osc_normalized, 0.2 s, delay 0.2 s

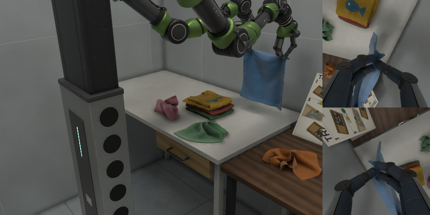R 765 -112 1113, 7 5 -100, -95 32 -6, 0, tips 0 -6 142, 12 8 145, -12 8 145. L 768 90 1114, 7 -5 -100, 96 26 6, 0, tips 0 6 141, 12 -8 144, -12 -8 145. Base. Camera -493 -947 1479, 53 76 -38, 81 -59 -5

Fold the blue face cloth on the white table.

[-0.128, 0.003, 0.046, -0.009, -0.013, 0.019, 1.00, 0.000, 0.000, 0.000, 0.000, 0.000, 0.000, 0.000, 0.000, 0.000, -0.140, 0.014, 0.048, 0.007, -0.010, 0.006, 1.00, 0.000, 0.000, 0.000, 0.000, 0.000, 0.000, 0.000, 0.000, 0.000, 0.000, 0.000, 0.000]
